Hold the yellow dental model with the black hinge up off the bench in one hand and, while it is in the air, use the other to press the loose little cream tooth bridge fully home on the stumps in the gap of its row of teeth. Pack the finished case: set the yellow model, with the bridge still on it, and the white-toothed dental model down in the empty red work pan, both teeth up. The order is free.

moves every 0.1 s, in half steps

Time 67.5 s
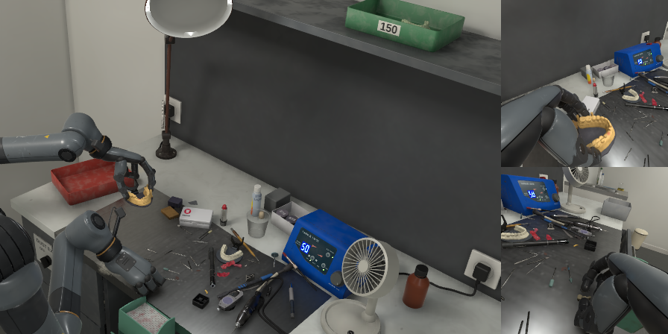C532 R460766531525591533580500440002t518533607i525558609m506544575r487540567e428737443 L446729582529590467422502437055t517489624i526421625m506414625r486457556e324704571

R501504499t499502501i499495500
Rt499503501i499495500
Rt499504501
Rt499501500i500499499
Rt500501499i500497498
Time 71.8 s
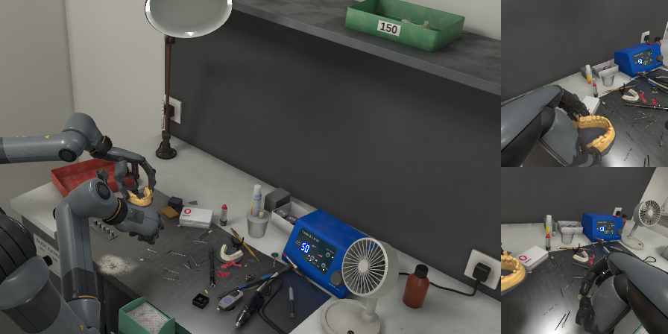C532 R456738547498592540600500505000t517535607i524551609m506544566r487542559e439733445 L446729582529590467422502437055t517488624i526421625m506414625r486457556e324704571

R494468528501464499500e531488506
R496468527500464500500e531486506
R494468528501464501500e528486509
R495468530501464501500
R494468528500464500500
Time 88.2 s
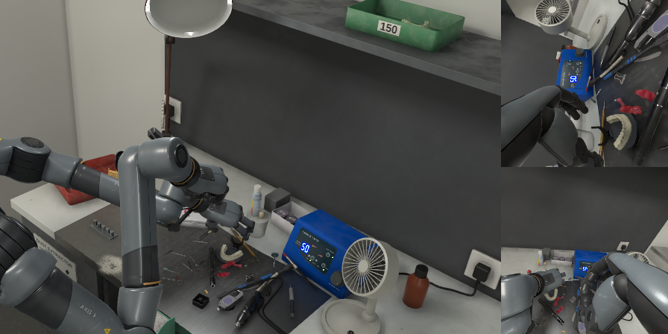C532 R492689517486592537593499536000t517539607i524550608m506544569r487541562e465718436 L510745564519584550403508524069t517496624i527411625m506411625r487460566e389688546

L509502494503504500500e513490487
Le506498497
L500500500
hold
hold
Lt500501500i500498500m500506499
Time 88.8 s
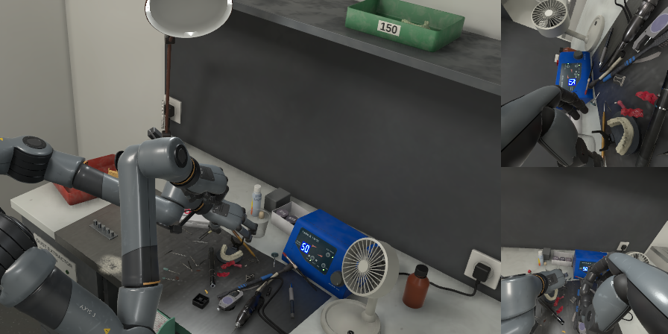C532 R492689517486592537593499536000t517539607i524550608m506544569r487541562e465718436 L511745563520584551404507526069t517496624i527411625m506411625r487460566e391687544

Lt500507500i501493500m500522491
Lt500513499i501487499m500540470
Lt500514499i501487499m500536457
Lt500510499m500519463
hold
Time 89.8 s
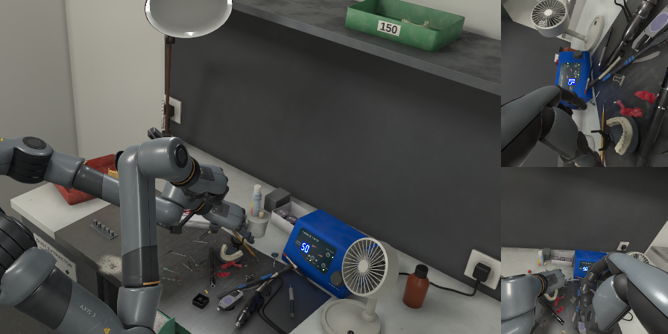C532 R492689517486592537593499536000t517539607i524550608m506544569r487541562e465718436 L511746564520584551404507526061t517507623i528403625m506456575r487460566e391687544

Ri500499499 L497526500i499506500e506500492
L499532501t500498500e507496487
L499536501e507504482
L497536500t500501500i500504501e509510475
L497532500t500486502i499517500m500500498r500500498e507510473
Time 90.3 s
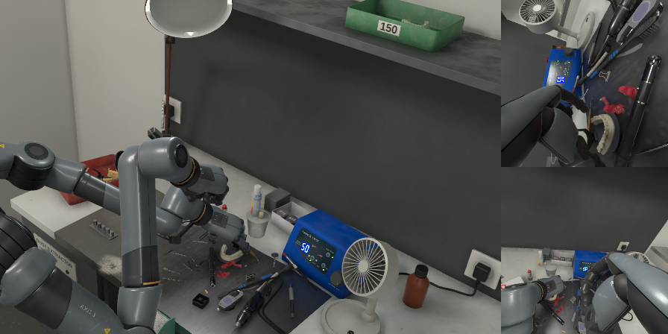C532 R492689517486592537593499536000t517539607i524550608m506544569r487541562e465718436 L510755564520584550404507527055t517504624i527410625m506456575r487460566e393688539

L500524500t500496500i500499500m500501500r500500501e507510470
L500516500t500500499m500500501r500500501e507508476
L500508500t500505498m500500501e504502484
Lt500501500i500503500e501500493
Lt501486501i499517500m500500497r500500497
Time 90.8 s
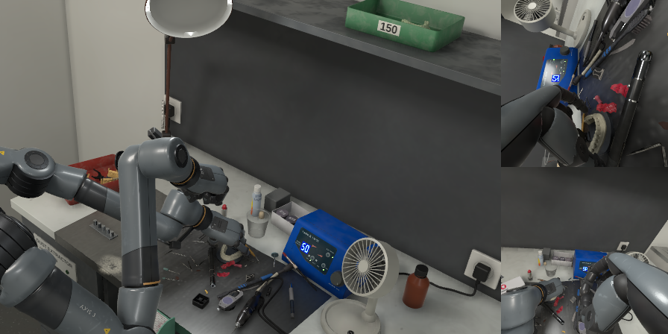C532 R492689517486592537593499536000t517539607i524550608m506544569r487541562e465717436 L510758564520584550404507527049t517500624i527412625m506456575r487460567e394690534

Lt501474501i498527498
Lt500502499i501493500m500500501r500500501
Lt500506499i500504499r500500502
Lt501492499i498520496m500500499r500500499
Lt501472497i497536490m500500497r500500497
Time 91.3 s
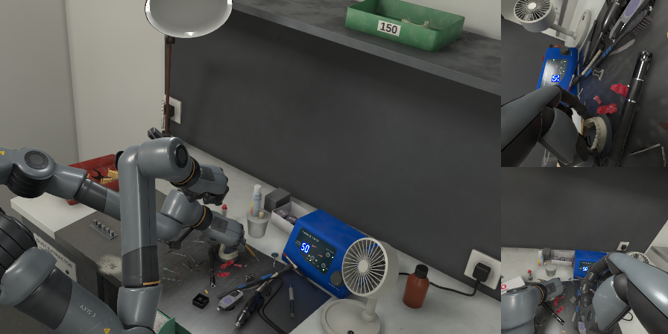C532 R492689517486592537593499536000t517539607i524550608m506544569r487541562e465717436 L510758564520584550404507527034t516493624i526428625m506456573r487460565e394690534

L500500500t502465494i497533487r500500497
Lt504463493i497533487m500500497r500500497
Lt507464493i497534486m500500497r500500497
Lt509465493m500500497r500500497
Lm500500497r500500497
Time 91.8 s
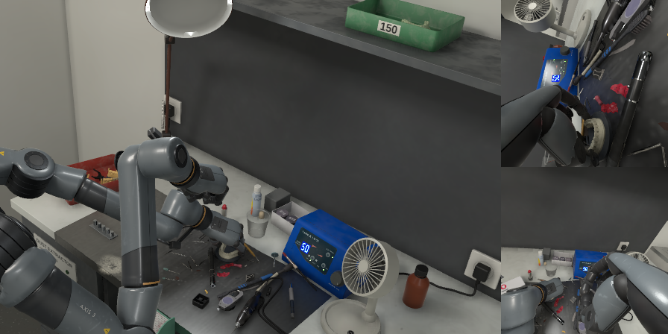C532 R492689517486592537593499536000t517539607i524550608m506544569r487541562e465717436 L510758564520584550404507527032t512490624i526427625m506456568r487460560e394690533

hold
Lt509466494m500500497r500499498
hold
L499498501
L497496506t509465493i497535485m500499498r500499499
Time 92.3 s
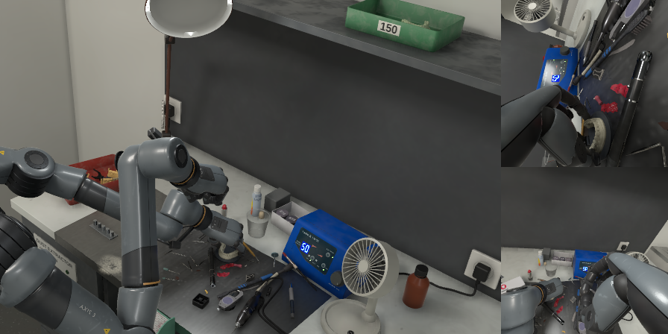C532 R492689517486592537593499536000t517539607i524550608m506544569r487541562e465717436 L510758564520584550404507527032t514491624i526427625m506456565r487459558e394690534

L496492507
L496488507
L497484503
L499478501e497478528
L500466500
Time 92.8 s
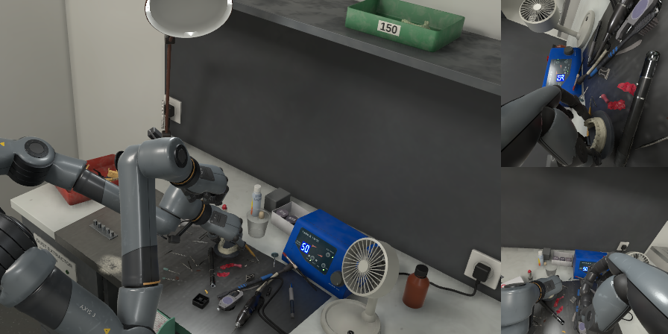C532 R492689517486592537593499536000t517539607i524550608m506544569r487541562e465718436 L510754565520584551404507527033t516491624i526427625m506455563r487458557e393687541

L500454500
Rt500501500 L496456493500504500500
L489462486500508500500
L475452488499514501500
L458440500499518501500
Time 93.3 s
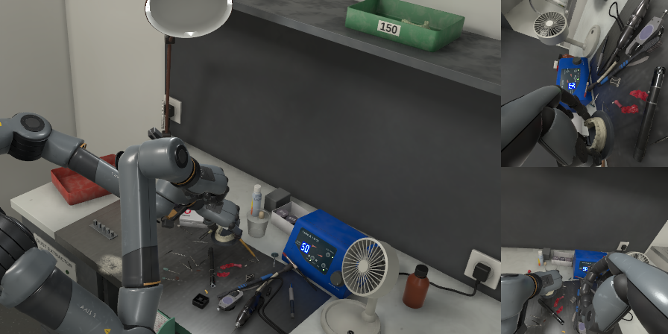C532 R492689517486592538593499536000t517539607i524550608m506544569r487541562e465718436 L507743563523584549406507532033t516491624i526427625m506455563r487458557e388678553

L436448521500522500500e434444587
L418472542499524501500e424450583
L410490554499524501500e419454571
Rt501502499i500498499 L410498557497522500500
L409504559499522501500
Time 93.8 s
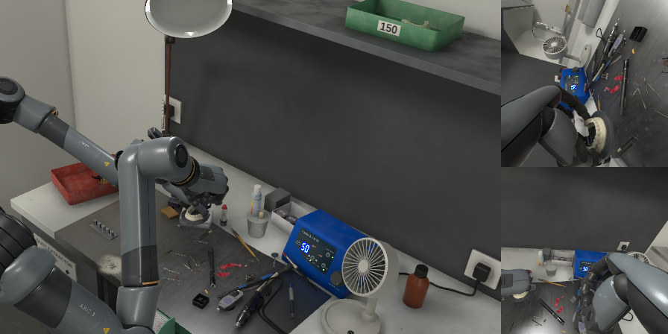C532 R492689517486592537593499536000t517539607i524550608m506544569r487541562e464717436 L485735574534584543416507553033t516491624i526427625m506455563r487458557e368665573

L410504560499522501500
L412502559499522501500
Rt501502500 L412504559499522501500
L412502561499522501500e469424500
L412502561499522501500e476436496
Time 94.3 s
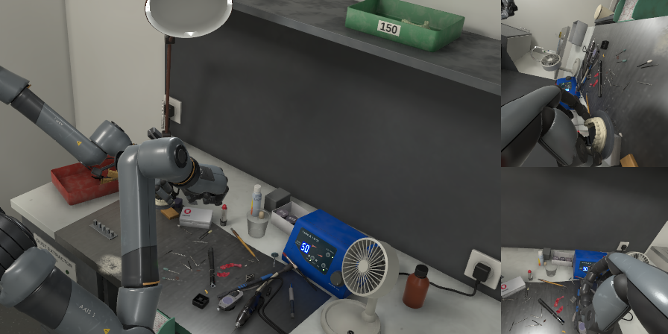C532 R492689517486592538593499536000t517539607i524550608m506544569r487541562e465718436 L461736589542584535428507570033t516491624i526427625m506455563r487458557e353649579

L410502560499522501500
L412500561499522501500e465476504
Rt500501499 L412502561499522501500e456498509
L412504561499522501500t508465493i497536485r500499499e448514512
Ri500499499 L412504561499524501500e448524512
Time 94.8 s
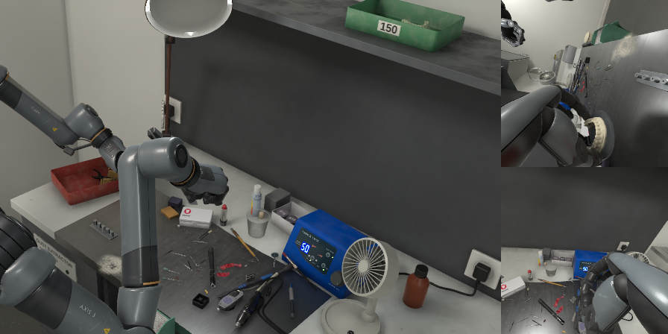C532 R492689517486592537593499536000t517539607i524550608m506544569r487541562e465718436 L440736603548584526442508581033t516491624i526427625m506455563r486458557e341645581

L410504560499524501500e449530511
L413502560500522500500e450536509
L412502561501522501500e455542508
L410502563500522503500e467546507
L412504561499522501500
